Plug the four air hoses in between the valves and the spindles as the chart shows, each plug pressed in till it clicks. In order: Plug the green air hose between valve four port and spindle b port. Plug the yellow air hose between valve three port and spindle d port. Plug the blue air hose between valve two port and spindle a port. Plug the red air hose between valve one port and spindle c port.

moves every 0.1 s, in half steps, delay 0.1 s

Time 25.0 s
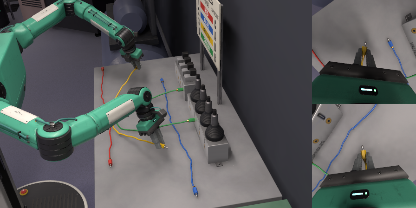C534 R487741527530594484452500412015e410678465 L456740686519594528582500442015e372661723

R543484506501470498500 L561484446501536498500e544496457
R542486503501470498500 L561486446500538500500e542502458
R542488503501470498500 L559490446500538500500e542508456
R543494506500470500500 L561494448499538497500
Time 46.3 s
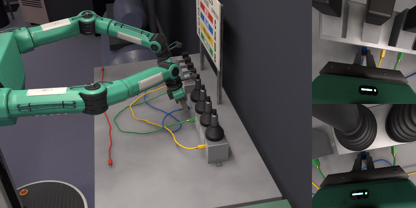C534 R514750599532595505515500401015e428687534 L502748669532595505515500401015e397678695

hold
R513500501
hold
hold
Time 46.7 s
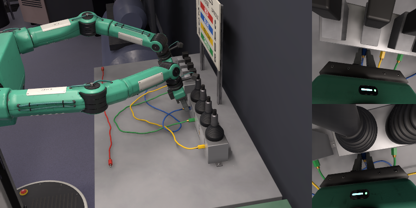C534 R515750599532595505515500401015e428687535 L503748669532595505515500401015e398679694

R507500498 L504498500
R501500498 L499498497
R497500497 L496498499e499490504
R494500498 L494498498e500492500
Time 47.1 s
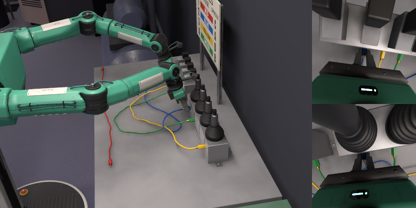C534 R515750599532594505515500401015e428687534 L503748669533594505515500401015e398678695

R494500498501500498500 Le503502497
hold
hold
hold
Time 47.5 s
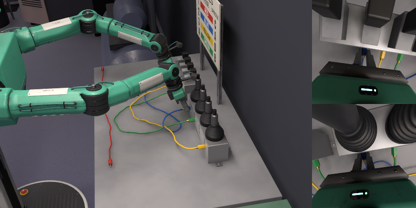C534 R515750599534594505515500401015e428686532 L503748669534594505515500401015e397676696

R496498499499500502517 L494498498500500500517
hold
L496496499
R497498497
